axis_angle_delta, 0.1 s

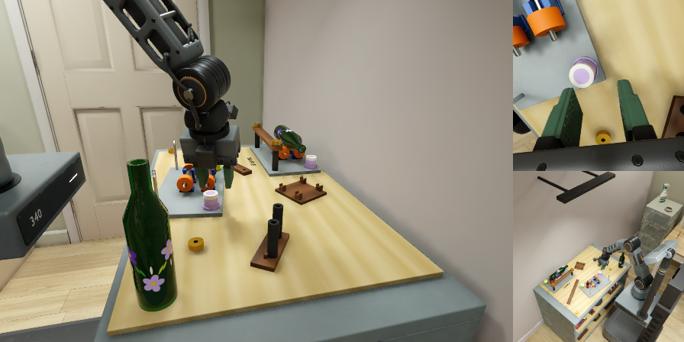R 485 -15 99, 10 26 -96, 95 -32 1, 40. Base. Camera 444 -528 317, 21 90 -37, 97 -22 1

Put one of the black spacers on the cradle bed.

position: 2.2 -4.5 1.1; rotation: -0.66 0.13 0.74 8.2
base: 0.0 0.0 0.0
